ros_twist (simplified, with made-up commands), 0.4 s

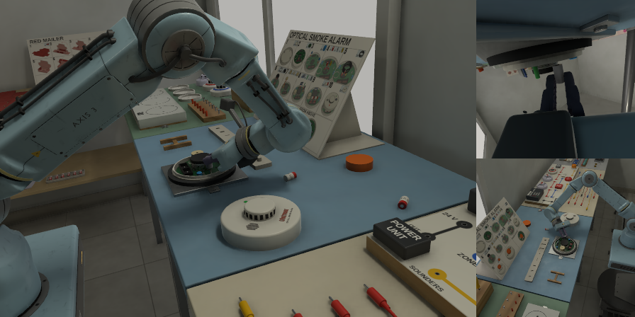R 494 176 57, -64 65 -41, -71 -71 -1, 12. Base. Camera 301 -621 384, 28 88 -38, 94 -34 -9

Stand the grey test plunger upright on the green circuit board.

twist: {linear: {x: 0.001, y: 0.000, z: -0.025}, angular: {x: 0.00, y: 0.00, z: 0.00}}
gripper: {position: 0.009}
cmd_vel: {linear: {x: 0.000, y: 0.000}, angular: {z: 0.000}}
